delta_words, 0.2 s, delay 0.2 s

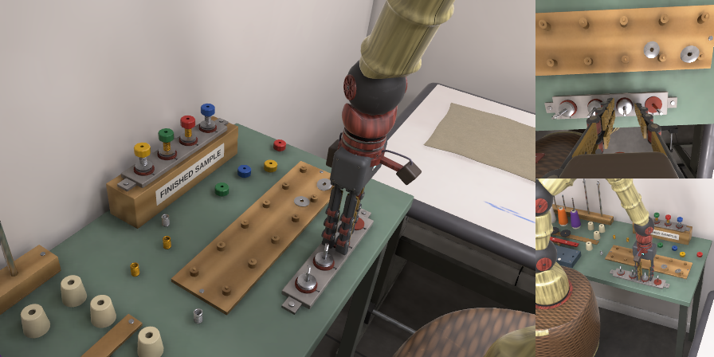R 172 586 632, 0 100 0, 54 0 84, 40. Camera 623, 4 60 80, 100 -7 0

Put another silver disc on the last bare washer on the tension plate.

R up 18 away 3 tipaway 0
